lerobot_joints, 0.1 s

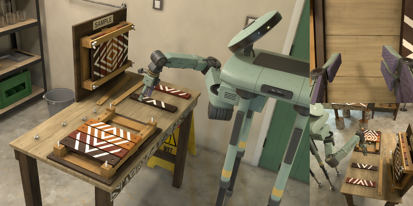R joints 66 99 -67 124 -83 95 59, 660 -18 117, 28 1 -96, 1 -100 -1, 64. Torso joints 589. Base. Camera -100 1442 1006, 37 -79 -49, -88 -46 7
{"j1.pos": 66.3, "j2.pos": 99.0, "j3.pos": -67.2, "j4.pos": 123.6, "j5.pos": -83.2, "j6.pos": 95.0, "j7.pos": 59.0, "grip.pos": 54, "t1.pos": 589.3, "forward.pos": 0.0, "left.pos": 0.0, "turn_left.pos": 0.0}

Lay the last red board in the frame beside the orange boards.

{"j1.pos": 72.9, "j2.pos": 97.6, "j3.pos": -67.4, "j4.pos": 118.9, "j5.pos": -81.5, "j6.pos": 97.6, "j7.pos": 47.9, "grip.pos": 54, "t1.pos": 589.3, "forward.pos": 0.2, "left.pos": 0.1, "turn_left.pos": 0.0}
